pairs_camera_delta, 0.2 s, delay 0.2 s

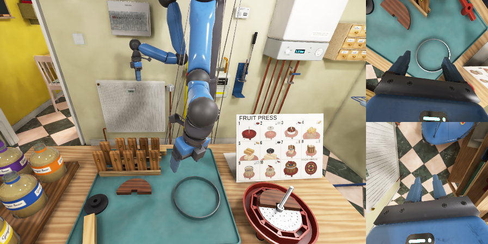R -323 -316 1237, -5 85 53, 41 50 -76, 30. L 8 133 570, -18 71 68, 83 -26 49, 80. Base. Camera 617, 5 -85 -53

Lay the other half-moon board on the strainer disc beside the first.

R: position x=+0 y=+0 z=+0 rotation rx=-0.1 ry=+0.0 rz=+0.0 | L: position x=-88 y=-28 z=+8 rotation rx=+2.7 ry=-31.1 rz=-17.9 | base forward=+0 left=+0 turn_left=+0.0
